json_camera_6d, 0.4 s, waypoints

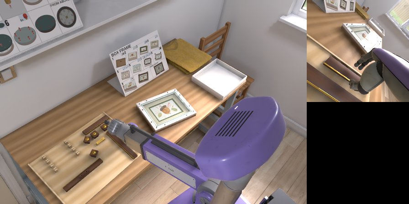R -129 191 1627, -5 67 74, 67 -53 52, 37, tips 15 21 122, 23 73 123, 6 73 123, -9 31 78, -18 32 71. Base. Camera 1390, 6 -68 -73
{"arm": {"position": [-0.129, 0.191, 1.627], "rotation": [-0.739, -0.524, 0.423, 0.672, -0.528, 0.520], "gripper": 0.037, "thumb": [0.015, 0.021, 0.122], "index": [0.023, 0.073, 0.123], "middle": [0.006, 0.073, 0.123], "ring": [-0.009, 0.031, 0.078], "little": [-0.018, 0.032, 0.071]}, "base": [0.000, 0.000, 0.000]}

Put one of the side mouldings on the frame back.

{"arm": {"position": [-0.131, 0.211, 1.648], "rotation": [-0.738, -0.528, 0.421, 0.661, -0.440, 0.608], "gripper": 0.037, "thumb": [0.015, 0.021, 0.122], "index": [0.023, 0.074, 0.123], "middle": [0.006, 0.074, 0.123], "ring": [-0.009, 0.031, 0.077], "little": [-0.018, 0.032, 0.071]}, "base": [0.000, 0.000, 0.000]}
